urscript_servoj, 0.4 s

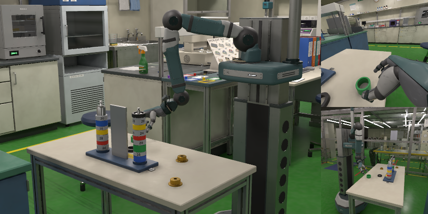R joints 44 69 123 -67 59, 433 -309 55, 70 4 -71, 5 -100 0, 43, tips 15 7 124, 15 86 126, 7 44 74. Torso joints 738. Base. Camera 1730 1159 593, -68 -70 -22, -72 70 -1
servoj([0.7661, 1.2047, 2.1434, -1.1722, 1.0287])
rq_move(141)
set_thumb([0.015, 0.007, 0.124])
set_index([0.015, 0.086, 0.126])
set_middle([0.007, 0.044, 0.074])
set_torso([0.738])
set_base([0.000, 0.000, 0.0000])

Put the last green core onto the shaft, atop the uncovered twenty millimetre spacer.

servoj([0.7220, 1.2896, 2.0184, -1.1324, 1.0323])
rq_move(167)
set_thumb([0.015, 0.014, 0.124])
set_index([0.015, 0.080, 0.126])
set_middle([0.007, 0.044, 0.075])
set_base([0.000, 0.000, 0.0004])
